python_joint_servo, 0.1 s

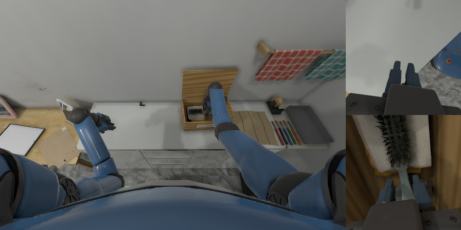R joints 3 38 49 0 -86 -96, 646 -248 88, 1 0 -100, 100 6 1, 36. L joints 30 5 115 17 -111 -79, 451 358 189, 26 -18 -95, -82 -56 -12, 13. Torso joints 767. Base. Head 0 58. Camera 99 0 882, 53 0 -85, 0 -100 0
right.servo_j([0.056, 0.657, 0.847, -0.003, -1.498, -1.682])
right.gripper.move(0.036)
left.servo_j([0.524, 0.087, 2.002, 0.305, -1.933, -1.387])
left.gripper.move(0.013)
torso.move(0.767)
base.move(0.000, 0.000, 0.000)
head.move(0.002, 1.011)

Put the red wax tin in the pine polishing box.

right.servo_j([0.061, 0.639, 0.956, 0.002, -1.591, -1.683])
